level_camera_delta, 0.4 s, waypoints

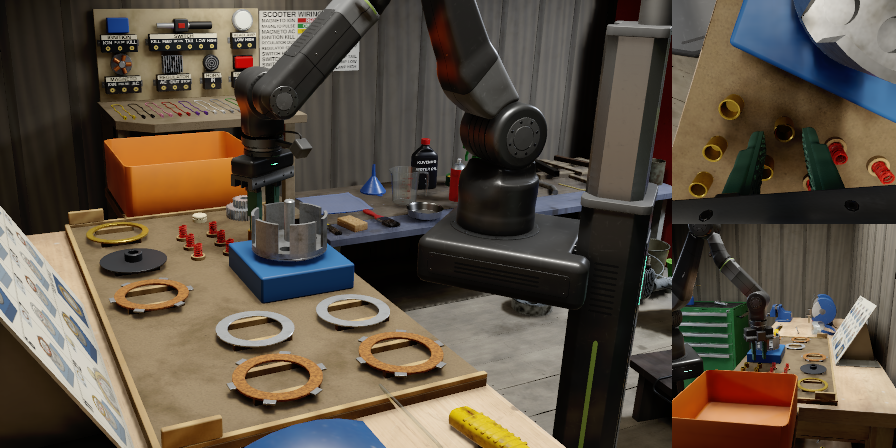R -115 416 1228, 0 100 0, -57 0 -82, 31. Base. Camera 1357, 1 32 95, 100 -2 0

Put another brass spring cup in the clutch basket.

R500527500 B500500500
